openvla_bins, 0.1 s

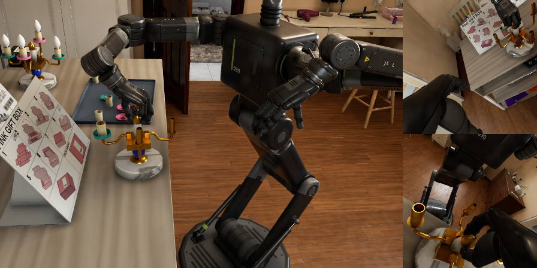R -203 -48 1219, -5 85 53, 100 1 8, 21, tips 15 28 124, 24 63 125, 7 64 125, -10 40 66, -21 39 59. L 189 -19 945, -6 85 52, 97 -7 22, 96, tips 15 12 123, 21 -106 124, 4 -106 125, -13 -107 122, -28 -104 102. Base. Camera 1652, 5 -85 -52

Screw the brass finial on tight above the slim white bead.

128 128 128 128 128 128 8 128 134 125 128 125 127 128 125 127 128 128 128 128 128 128 128 128 128 128 128 128 255 128 128 128 128 128 128 128 128 128 128 128 128 128 128 128 128 128 128
